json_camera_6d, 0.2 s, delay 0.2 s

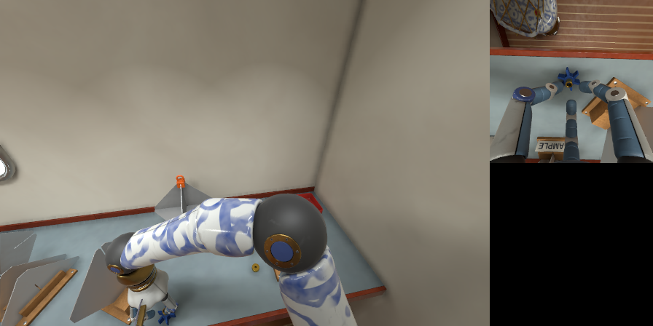R -230 389 504, 1 84 54, -95 -16 26, 30, tips 0 -23 146, 20 11 147, -20 12 147. Base. Camera 669, 0 -84 -54
{"arm": {"position": [-0.230, 0.389, 0.504], "rotation": [-0.309, 0.514, -0.800, -0.951, -0.162, 0.263], "gripper": 0.030, "thumb": [0.000, -0.023, 0.146], "index": [0.020, 0.011, 0.147], "middle": [-0.020, 0.012, 0.147]}, "base": [0.000, 0.000, 0.000]}

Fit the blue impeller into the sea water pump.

{"arm": {"position": [-0.231, 0.400, 0.510], "rotation": [-0.282, 0.517, -0.808, -0.959, -0.153, 0.237], "gripper": 0.030, "thumb": [0.000, -0.022, 0.147], "index": [0.021, 0.012, 0.147], "middle": [-0.020, 0.012, 0.147]}, "base": [0.000, 0.000, 0.000]}
